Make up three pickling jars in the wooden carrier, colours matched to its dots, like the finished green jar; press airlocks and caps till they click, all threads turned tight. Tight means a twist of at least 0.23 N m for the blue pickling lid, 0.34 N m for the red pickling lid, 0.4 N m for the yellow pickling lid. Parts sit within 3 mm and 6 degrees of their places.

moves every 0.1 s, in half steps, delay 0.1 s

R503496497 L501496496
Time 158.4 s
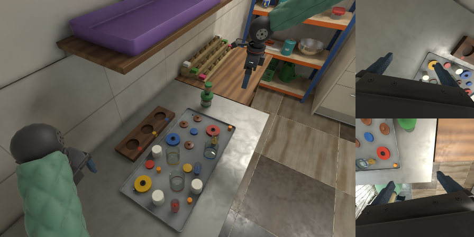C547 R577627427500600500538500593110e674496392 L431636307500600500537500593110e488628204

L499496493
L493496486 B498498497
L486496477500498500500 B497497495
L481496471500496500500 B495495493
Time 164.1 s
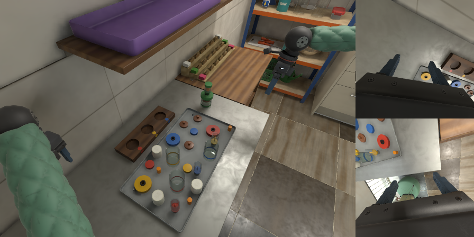C547 R600634417478596485552524582092e737575402 L410636321500600500538500593075e494605227

R412518439499502504500
R412518439499502502496
R412518439500502500500e394596507
R412518439501502498496e389588503
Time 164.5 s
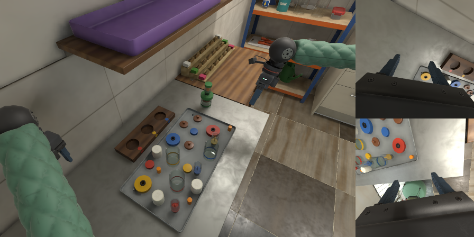C547 R581639404476596483552528581084e720598404 L410636321500600500538500593075e494605227

R412518439501502496500e382578500
R414516442502502494497e379568497
R413514443505502493500e374562492
R413514443505502493500
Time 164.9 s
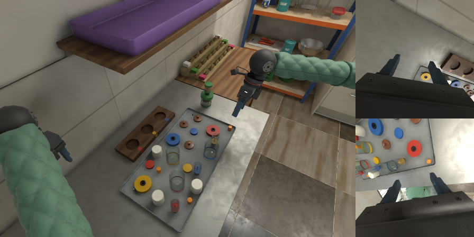C547 R561643392479596484554525580077e698613405 L410636321500600500537500593075e494605227

R413514443506500491500
R412512445507500492500
R409510446507500492500
R411508449507500492500
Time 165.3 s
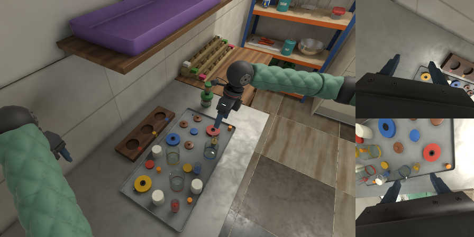C547 R542647380485598488556518581077e673623402 L410636321500600500537500593075e494605227

R411506449508498490500
R408506450508498490500
R407504452507496492500
R409502453507496492500
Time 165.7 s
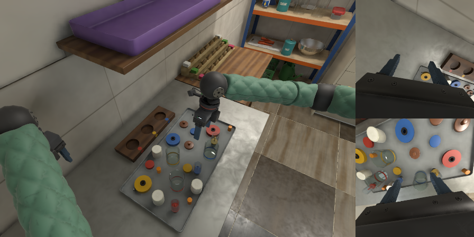C547 R522649370492599494557510582077e647627396 L410636321500600500537500593075e494605227

R410500455507496492500e383472470
R414504457507496492500e390454478
R429516467e412472473
R454530475503498497500
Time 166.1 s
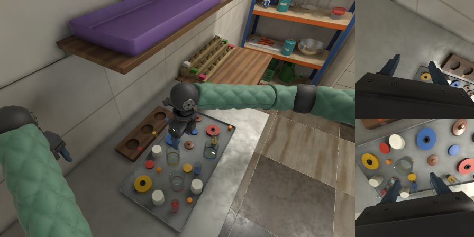C547 R502651360498600499554502584077e624621390 L410636321500600500537500593075e494605227

R479532487
R493526495
R501516498
R503504499
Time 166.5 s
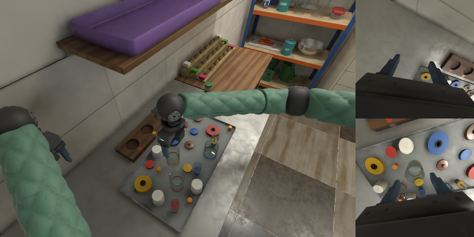C547 R496658357500600500554500584077e618622386 L410636321500600500537500593075e494605227

hold
hold
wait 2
R503494497
hold
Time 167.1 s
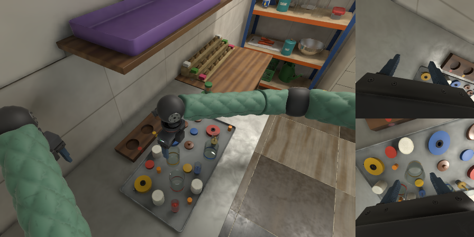C547 R496658357500600500553500584077e618623386 L410636321500600500537500593075e494605227

hold
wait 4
R500506500
R498516499
R498530499
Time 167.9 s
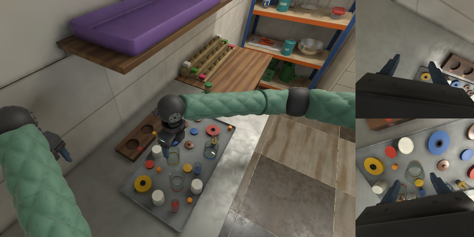C547 R496659357500600500554500584077e618623386 L410636321500600500537500593075e494605227

R500538500
R503534499
R503522499
R501510498
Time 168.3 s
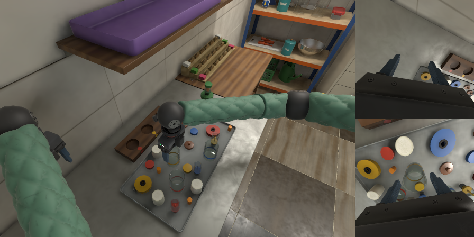C547 R495667357500600500553500584077e619626385 L410636321500600500537500593075e494605227

hold
hold
R501496498500500500476
hold
hold
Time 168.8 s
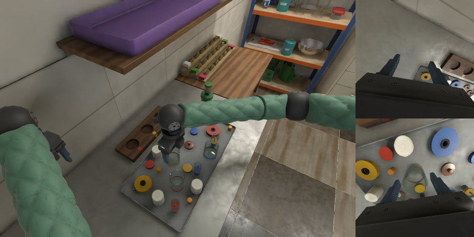C547 R495668357500600500553500585077e619626384 L410636321500600500537500593075e494605227

hold
hold
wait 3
R503486499500500500505
R500472500
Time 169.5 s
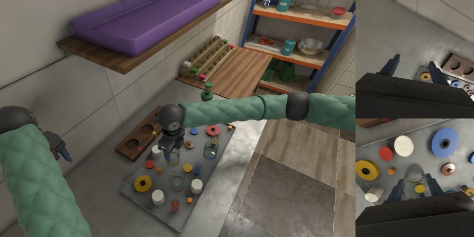C547 R495668357500600500553500585057e619626384 L410636321500600500537500593075e494605227

R495450507
R487434516
R472430536e459456501
R457442554
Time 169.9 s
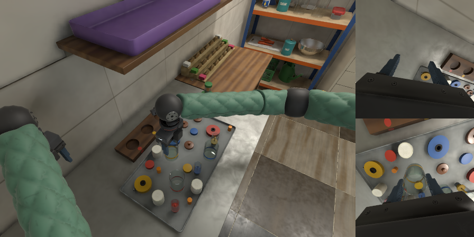C547 R493658360500600500553500585056e617623386 L410636321500600500537500593075e494605227

R446460569
R442476576
R440490579
R439500577
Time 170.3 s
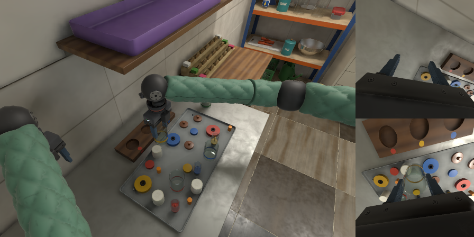C547 R481651376501600499553500584056e608614385 L410636321500600500537500593075e494605227

R442510576
R444514575
R450520566
R460522551
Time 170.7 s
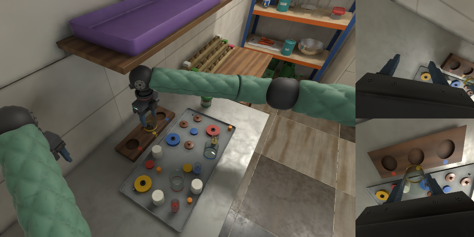C547 R468654392500600499554501584056e597607380 L410636321500600500537500593075e494605227

R477522530e443476460
R492516514
R500508504
hold
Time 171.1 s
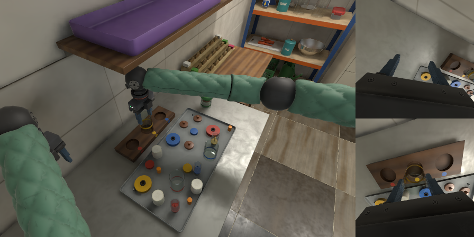C547 R463659398500600500553500585056e590604376 L410636321500600500538500593075e494606227

hold
hold
hold
hold
hold
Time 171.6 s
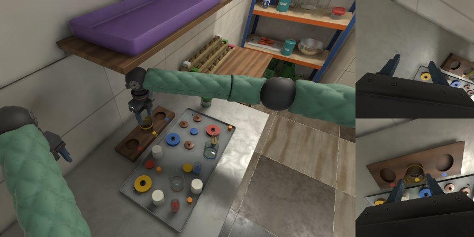C547 R463659398500600500553500585056e590604375 L410636321500600500537500593075e494606227

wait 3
R503500497
R503508499
R503518499
R501524496
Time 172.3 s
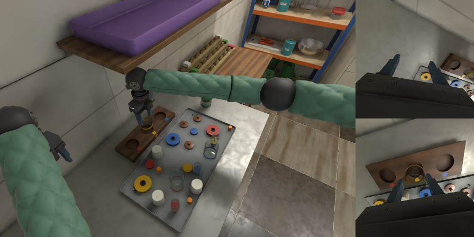C547 R463660398500600500553500585056e590604375 L410636321500600500537500593075e494606227

R501524496
R503516497
R503506497
hold
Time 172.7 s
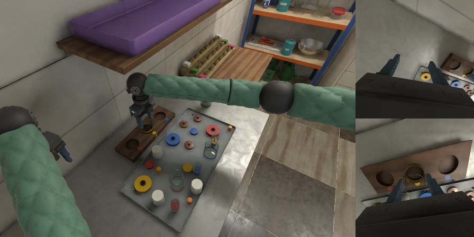C547 R463666398500600500553500585056e590606374 L410636321500600500537500593075e494606227

hold
R503498499
R503498499500500500513
hold
hold
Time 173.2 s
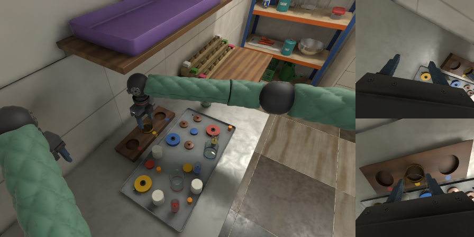C547 R463666398500600500553500585056e590607374 L410636321500600500537500593075e494605227

hold
R501494498
R501484496
R504470495
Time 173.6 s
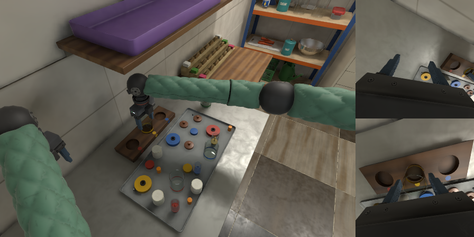C547 R463666398500600500553500585069e589607374 L410636321500600500537500593075e494605227

R507450492
R512436481
R524436456
R537446429500500500503e519508512
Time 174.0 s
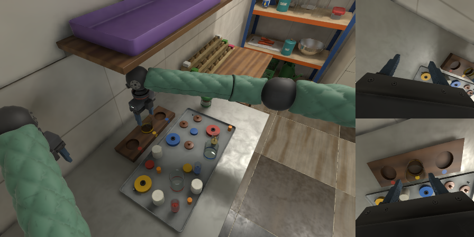C547 R465656396500600500554500584069e591605376 L410636321500600500537500593075e494606227

R545462415e522516511
R548474407e521522506
R549486403
R552492402
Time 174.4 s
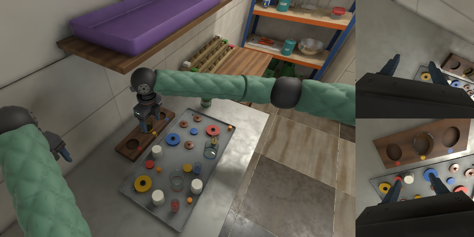C547 R475649378499600501553500585072e601608382 L410636321500600500537500593075e494605227

R553496401
R551500400
R551504404499498497503
R551508404e507524492
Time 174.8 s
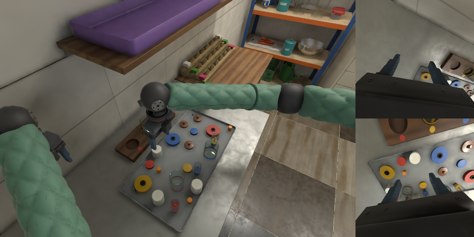C547 R485648357500600501553500585072e607616383 L410636321500600500537500593075e494605227

R553514401500500500500e507504503
R549518405e506504502
R545524415e502518490
R536530431
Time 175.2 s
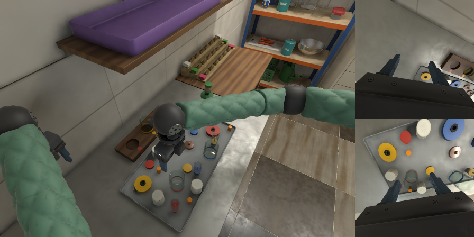C547 R496652337499600501553499585075e611619385 L410636321500600500537500593075e494605227

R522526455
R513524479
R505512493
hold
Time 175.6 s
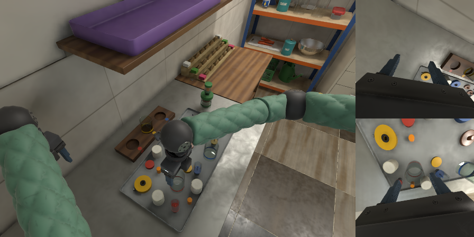C547 R500658330500600501553500585075e613623383 L410636321500600500537500593075e494605227

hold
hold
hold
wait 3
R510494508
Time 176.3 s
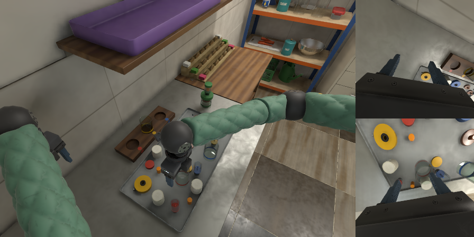C547 R500658330500600501553500585075e613624383 L410636321500600500537500593075e494605227

R517492517
R524496527498500499500
R524502527
R517510517
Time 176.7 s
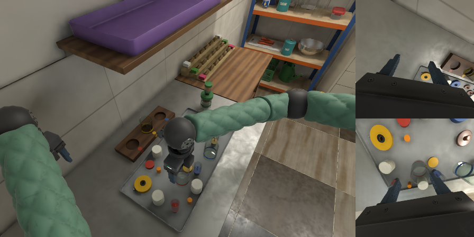C547 R503658333500600500553500585075e617623385 L410636321500600500537500593075e494605227

R507518505
R501528498
R501534498
R501532498
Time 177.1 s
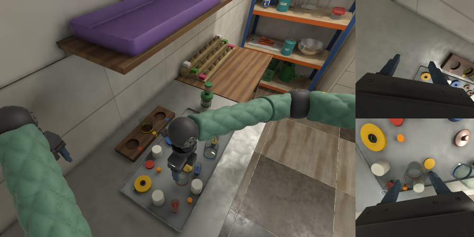C547 R505662336500600500553500585075e620625386 L410636321500600500537500593075e494605227

R503526499
R503514497
hold
hold
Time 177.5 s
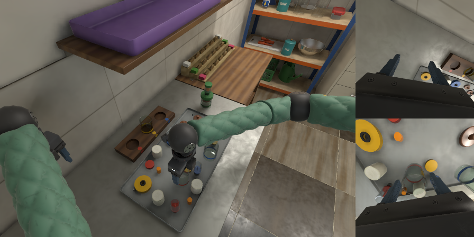C547 R505668336500600500553500585075e621628385 L410636321500600500537500593075e494605227

R501496498500502500478
hold
hold
hold
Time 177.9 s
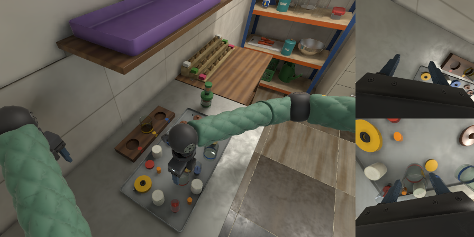C547 R505668336500600500554500584063e621628385 L410636321500600500537500593075e494605227

hold
hold
R500486500500500500495
R497474501
R482456512e471474501
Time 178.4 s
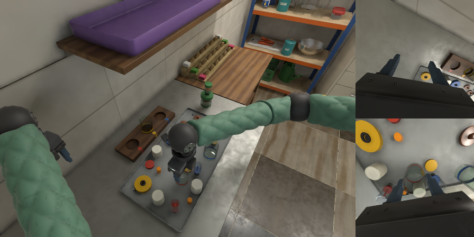C547 R505667336500600500554500584057e621627385 L410636321500600500537500593075e494605227

R464446526
R445446540
R430456552
R421464557
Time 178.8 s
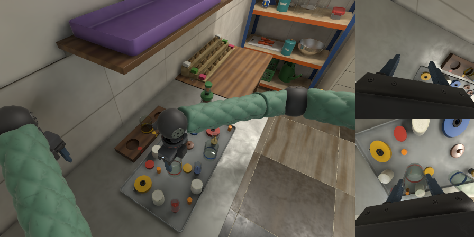C547 R496657343501600499554500584057e615621385 L410636321500600500537500593075e494605227

R420470559
R420476559
R420480560e427458467
R420486559e425458461
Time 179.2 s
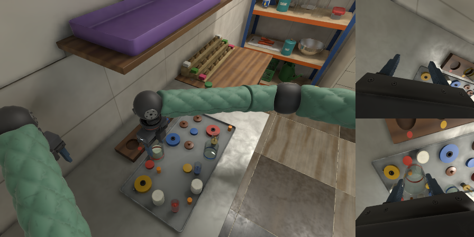C547 R478652355501600499554500584057e603614381 L410636321500600500537500593075e494605227

R419490562e420458453
R420500560e416462441
R422506559e412460430
R430518552e410460423
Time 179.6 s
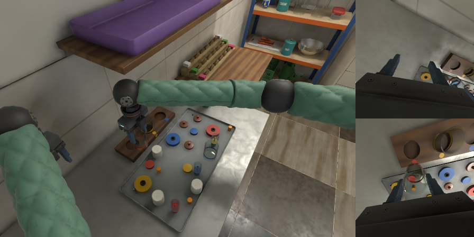C547 R460652369501600499554500584057e589605374 L410636321500600500537500593075e494606227

R448526539
R471528523
R492522510
R503514503
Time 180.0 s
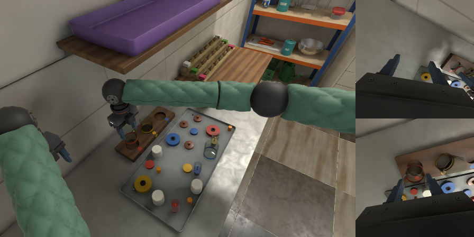C547 R449658376501600499554500584057e577599364 L409636321500600501538500593075e494606227

hold
hold
hold
hold
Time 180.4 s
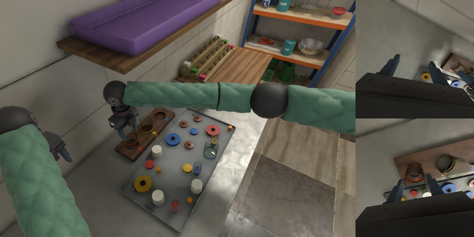C547 R450659376501600500554500584057e577600363 L410636321500600500537500593075e494606227

hold
hold
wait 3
R503500497
R503508497
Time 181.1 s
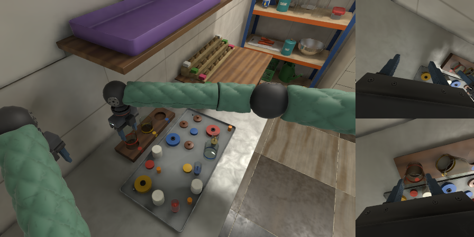C547 R449659376501600500554500584057e577600363 L410636321500600500537500593075e494606227

R503518497
R504522500
R504522500
R504518500
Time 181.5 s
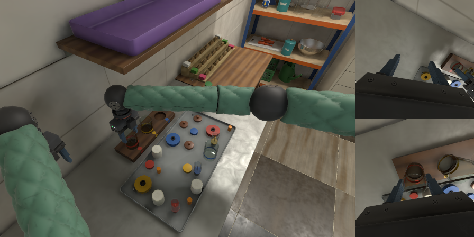C547 R449664376501600500554500584057e577602362 L409636321500600500537500593075e494606227

R503510497
hold
hold
hold
R503498499500500500513
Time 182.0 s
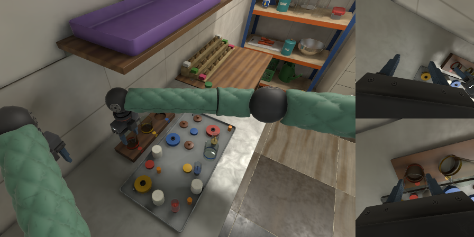C547 R449666376500600500554500584057e577603361 L410636321500600500537500593075e494606227

hold
hold
hold
R505490498
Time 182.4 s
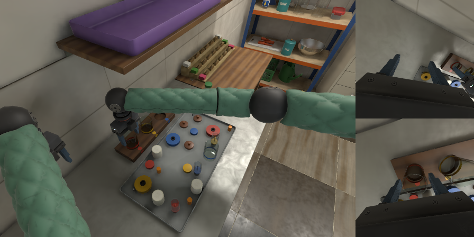C547 R449666376501600500554500584070e576603361 L410636321500600500537500593075e494606227

R505478498
R507460499
R513444499
R534438496500502500500
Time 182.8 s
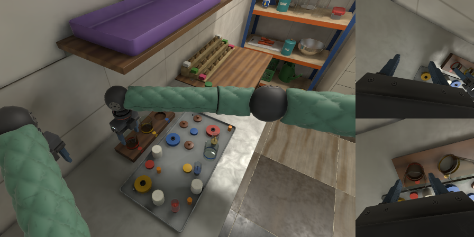C547 R450663376501600500554500584070e577602363 L409636321500600500537500593075e494606227

R561442492500506500500e536500540
R586452489500508500500e564514556
R602466487499508502500e572528557
R605478484498508499503e573530549
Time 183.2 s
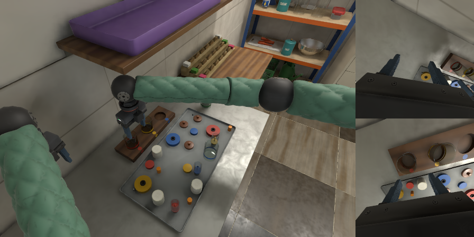C547 R461651375500600501557499582070e589603375 L410636321500600501537500593075e494606227

R605486484498508499500
R604492483498510499500
R608498483498510499500
R606498482499508497500
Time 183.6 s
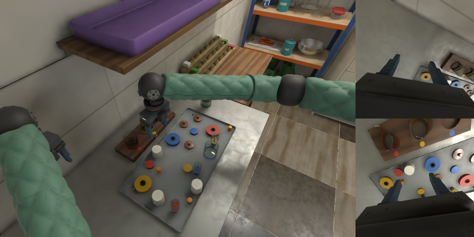C547 R483648372499600500562500579073e609610388 L410636321500600500537500593075e494605227

R605502484499508497500e573522527
R604506483500510500503e576520526
R606508482500510500500e576520524
R604512482499508497500
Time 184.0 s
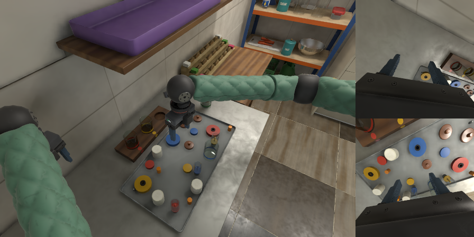C547 R506649369499600501567500574076e629615396 L410636321500600500537500593075e494605227

R604516483499508497500
R597520485498508499500
R583524486500508500500
R558526489
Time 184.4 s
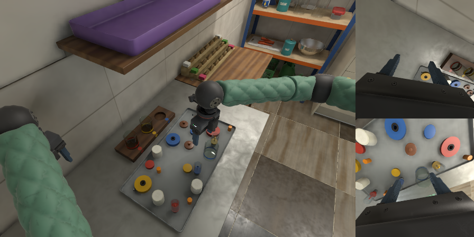C547 R528652366499600500571500570076e648618401 L410636321500600500537500593075e494605227

R532526491
R510516496498502499500
hold
R501498498
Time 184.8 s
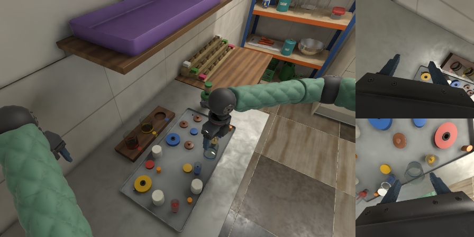C547 R536658364499600500573500568076e656620401 L410636321500600500537500593075e494605227

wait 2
R501496496
hold
R500496496
hold
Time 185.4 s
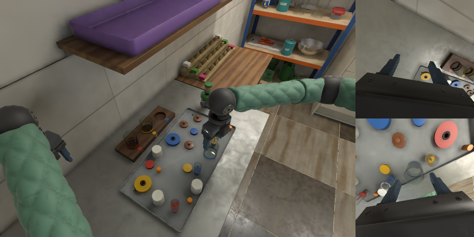C547 R536658364500600500573501568076e656620401 L410636321500600500537500593075e494605227

R500496496
hold
hold
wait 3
R501508498503500499500
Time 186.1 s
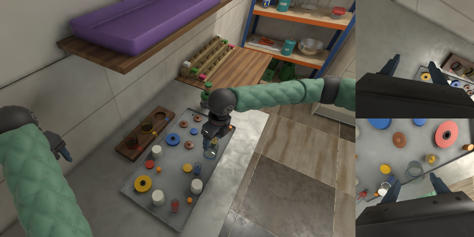C547 R536658364500600500573501568076e656621401 L410636321500600500537500593075e494605227

R501520498
R501530496
R501536498
R501532498e492510493
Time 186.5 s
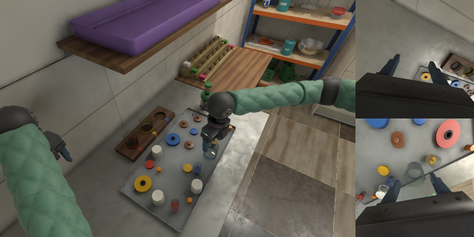C547 R536662364500600501573499568076e656622400 L410636321500600500537500593075e494605227

R501526496
hold
R501502496
hold
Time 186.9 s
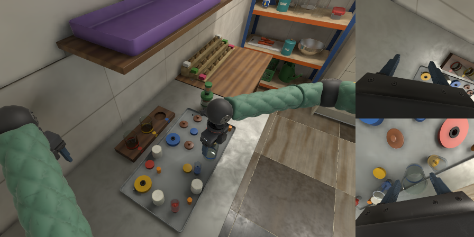C547 R536668364500600501573499568076e657623400 L410636321500600500537500593075e494605227

R499496497500500500478
hold
hold
hold
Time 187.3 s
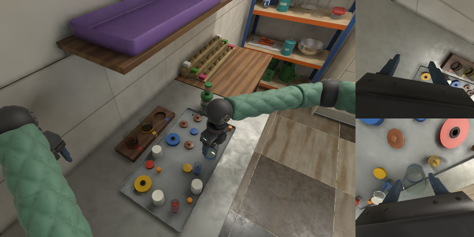C547 R536668364500600501573499568059e657623400 L410636321500600500537500593075e494605227

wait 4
R501484498500500500505
R497470503
R476454523500498500500
R454448544500494500500
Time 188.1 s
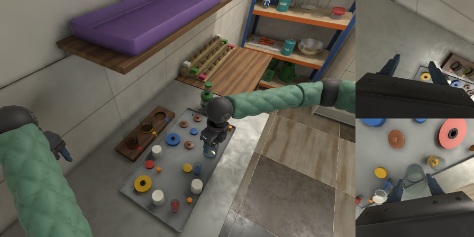C547 R535666365500600500573500568057e656622400 L410636321500600500537500593075e494605227

R434452562500492500500
R425462569502490501500
R420470576502490501500
R422478576502490501500e420472490
